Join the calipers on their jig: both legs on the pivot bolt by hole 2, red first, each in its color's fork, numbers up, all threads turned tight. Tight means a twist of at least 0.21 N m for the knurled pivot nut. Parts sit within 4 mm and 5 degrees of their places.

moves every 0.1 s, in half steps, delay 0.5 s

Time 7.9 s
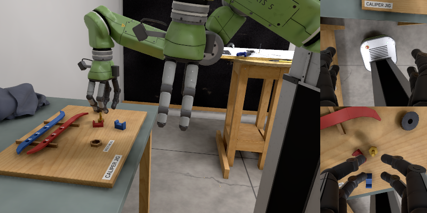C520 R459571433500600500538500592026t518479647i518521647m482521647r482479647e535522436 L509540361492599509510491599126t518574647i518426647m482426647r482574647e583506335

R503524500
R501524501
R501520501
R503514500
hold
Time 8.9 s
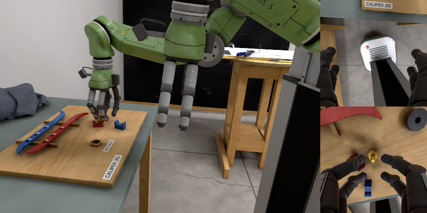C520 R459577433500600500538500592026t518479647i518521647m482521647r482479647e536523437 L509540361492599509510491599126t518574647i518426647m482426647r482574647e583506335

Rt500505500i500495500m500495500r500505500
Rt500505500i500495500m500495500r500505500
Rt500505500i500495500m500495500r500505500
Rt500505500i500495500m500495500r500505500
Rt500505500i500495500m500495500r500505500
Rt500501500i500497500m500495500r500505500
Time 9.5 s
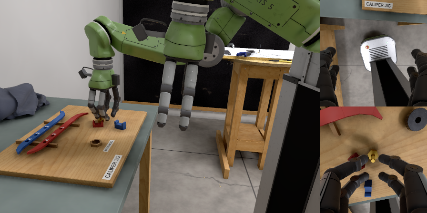C520 R459577433500600500538500592016t518484647i518516647m482516647r482484647e536523437 L509540361492599509510491599126t518574647i518426647m482426647r482574647e583506335

Ri500500499m500495500r500506500
Rt500504498i500494497m500496498r500504498
Rt500508497i500490496m500493496r500507496
Rt500508497
hold
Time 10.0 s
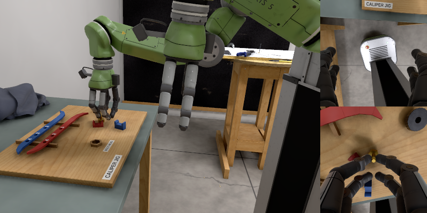C520 R459577433500600500538500592004t518490647i518511647m482509647r482491647e536523437 L509540361492599509510491599126t518574647i518426647m482426647r482574647e583506335

Ri500490496
hold
hold
R501488499
R503474494
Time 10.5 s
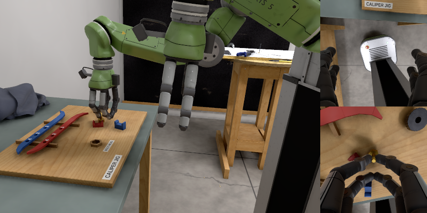C520 R459577433500600500538500592003t518491647i518510647m482506646r482494646e536523437 L509540361492599509510491599126t518574647i518426647m482426647r482574647e583506335

R507468469
R510470444
R512480423
R514492410
R514502404500500500500
R514506407
R514510421500500500500
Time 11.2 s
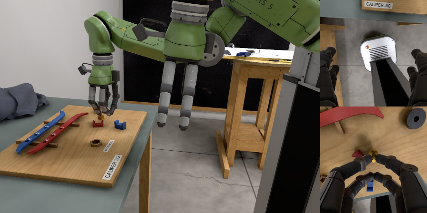C520 R460573430500600500538500592003t518491647i518510647m482506646r482494646e536523436 L509540361492599509510491599126t518574647i518426647m482426647r482574647e583506335

R512512437
R508510456
R506506472
R505502487
hold
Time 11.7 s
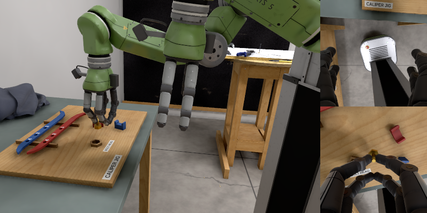C520 R463572407500600501538499592003t518491647i518510647m482506646r482494646e535522430 L509540361492599509510491599126t518574647i518426647m482426647r482574647e583506335

hold
hold
hold
R500500500
R500502500499500501500
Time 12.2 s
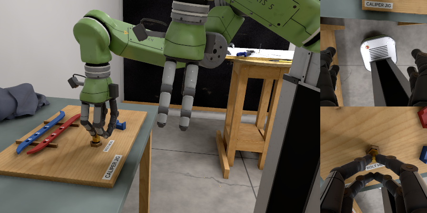C520 R465574396500600501538499592003t518491647i518510647m482506646r482494646e534522427 L509540361492599509510491599126t518574647i518426647m482426647r482574647e583506335

R501506499
R503510500
R501512501
R501512501
R501508501
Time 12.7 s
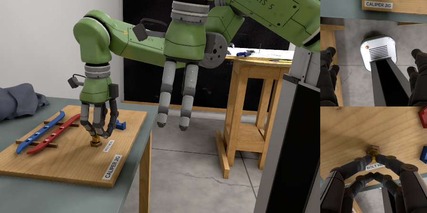C520 R465574396500600501538499592003t518491647i518510647m482506646r482494646e534522427 L509540361492599509510491599126t518574647i518426647m482426647r482574647e583506335

hold
hold
Rt500505498i500492497m500495498r500505498
Rt500502499i500497499m500498499r500502499
Rt500499500i500501500m500501500r500499500
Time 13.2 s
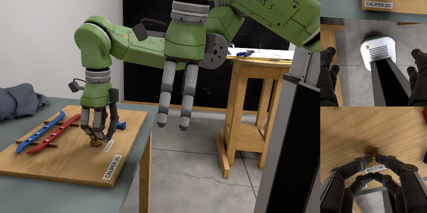C520 R464578396500600500538500592003t518491647i518510647m482506646r482494646e534523427 L509540361492599509510491599126t518574647i518426647m482426647r482574647e583506335

Rt500499500m500501500r500499500
Rt500498500i500502500m500502500r500498500
Rt500498500i500502500m500503500r500497500
Rt500494500i500506500m500506500r500494500
Rt500491500i500509500m500511501r500489501
Ri500507500
Ri500504500
Rm500503500r500497500
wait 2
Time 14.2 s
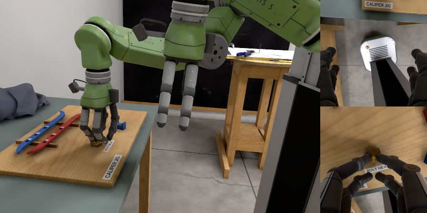C520 R464578396500600500538500592013t518486647i518515647m482511646r482489646e534523428 L509540361492599509510491599126t518574647i518426647m482426647r482574647e583506335

hold
R503486500t500499500i500501500m500502500r500498500
R499472501500504500500
R478466512500518500500
R455468526500536500500
R444478534500558500500
R442492535500574500500
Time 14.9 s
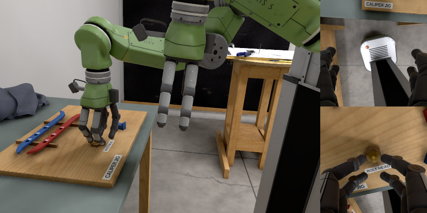C520 R464578396500600500538500592024t518480647i518520647m482520647r482481647e534523428 L509540361492599509510491599126t518574647i518426647m482426647r482574647e583506335

R447498531500582500500
R450498528500582500500
R448500530501582501500
R448502533501580501500
R448502533500568503500
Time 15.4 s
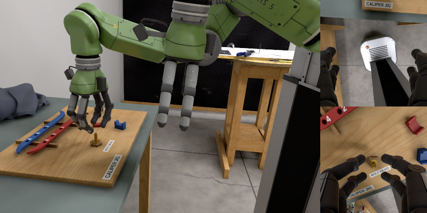C520 R456571400500600500561500579026t518479647i518521647m482521647r482479647e528520427 L509540361492599509510491599126t518574647i518426647m482426647r482574647e583506335

R450504528499554501500
R460504524500532500500
R473502518501514501500
R488500508
hold
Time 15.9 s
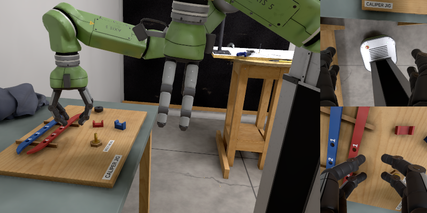C520 R441571409500600500599500514026t518479647i518521647m482521647r482479647e516516427 L509540361492599509510491599126t518574647i518426647m482426647r482574647e583506335

hold
hold
R501512499
R501526499
R503530500
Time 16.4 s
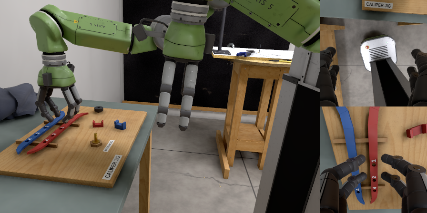C520 R431572414500600500599500487026t518479647i518521647m482521647r482479647e508512428 L509540361492599509510491599126t518574647i518426647m482426647r482574647e583506335

R501528499
R503524500
R503516500
hold
hold
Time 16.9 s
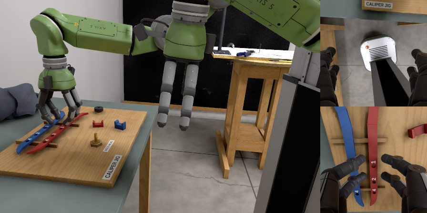C520 R432575414500600500599500487026t518479647i518521647m482521647r482479647e508513428 L509540361492599509510491599126t518574647i518426647m482426647r482574647e583506335

R501500501
Rt500506500i500494500m500495500r500505500
hold
Rt500506500i500494500m500495500r500505500
Rt500505500i500494500m500495500r500505500
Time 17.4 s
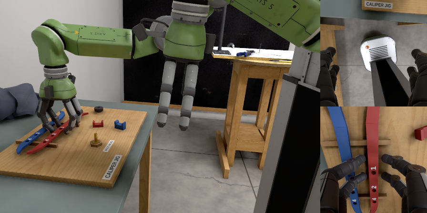C520 R432581414500600500599500487026t518479647i518521647m482521647r482479647e508513428 L509540361492599509510491599126t518574647i518426647m482426647r482574647e583506335

Rt500502499i500497499m500498499r500502499
Rt500513494i500481492m500483493r500517493
Rt500522488i500469482m500471484r500529484
Rt500523488i500467481m500470483r500530483
Rt500521489i500469483m500471485r500528485
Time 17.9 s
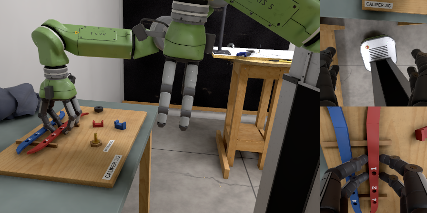C520 R432581414500600500599500487016t518484647i518517647m482517647r482483647e508513428 L509540361492599509510491599126t518574647i518426647m482426647r482574647e583506335

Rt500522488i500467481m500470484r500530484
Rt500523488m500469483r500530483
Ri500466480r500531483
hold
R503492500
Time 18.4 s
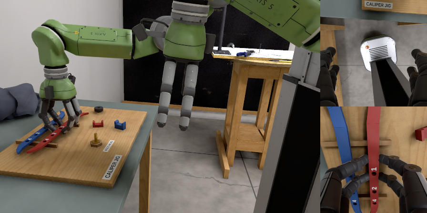C520 R432581414500600500599500487011t518487646i518514646m482514645r482486645e508513428 L509540361492599509510491599126t518574647i518426647m482426647r482574647e583506335

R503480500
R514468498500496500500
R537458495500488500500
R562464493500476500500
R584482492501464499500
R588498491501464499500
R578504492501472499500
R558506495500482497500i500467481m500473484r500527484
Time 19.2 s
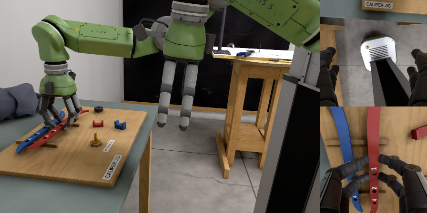C520 R433577414500600500599500488011t518487646i518514646m482514645r482486645e509514428 L509540361492599509510491599126t518574647i518426647m482426647r482574647e583506335

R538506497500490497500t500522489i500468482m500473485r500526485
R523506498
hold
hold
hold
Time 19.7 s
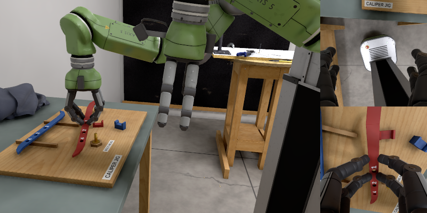C520 R452573412499600501599501515011t518487646i518514646m482511645r482489645e527521430 L510540361492599509510491599126t518574647i518426647m482426647r482574647e583506335

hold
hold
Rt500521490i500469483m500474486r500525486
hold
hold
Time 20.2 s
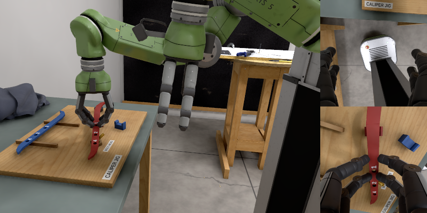C520 R458574411500600501598500519011t519487646i518514646m482511645r482489645e531523431 L509540361492599509510491599126t518574647i518426647m482426647r482574647e583506335

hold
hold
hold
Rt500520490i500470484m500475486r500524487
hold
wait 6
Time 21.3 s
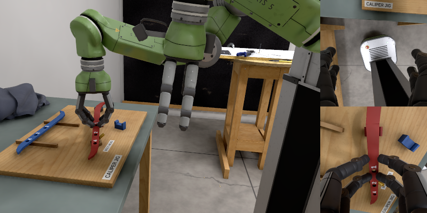C520 R458574411500600501598500519012t519486646i518514646m482511645r482489645e531523431 L509540361492599509510491599126t518574647i518426647m482426647r482574647e583506335

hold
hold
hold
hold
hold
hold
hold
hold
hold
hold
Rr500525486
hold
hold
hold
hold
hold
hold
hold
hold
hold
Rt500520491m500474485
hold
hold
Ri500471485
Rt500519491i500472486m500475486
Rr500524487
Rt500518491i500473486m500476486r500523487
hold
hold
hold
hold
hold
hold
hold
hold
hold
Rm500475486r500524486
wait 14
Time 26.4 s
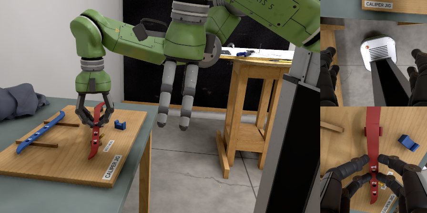C520 R458574411500600501598500519012t519486646i518514646m482511645r482489645e531523431 L509540361492599509510491599126t518574647i518426647m482426647r482574647e583506335

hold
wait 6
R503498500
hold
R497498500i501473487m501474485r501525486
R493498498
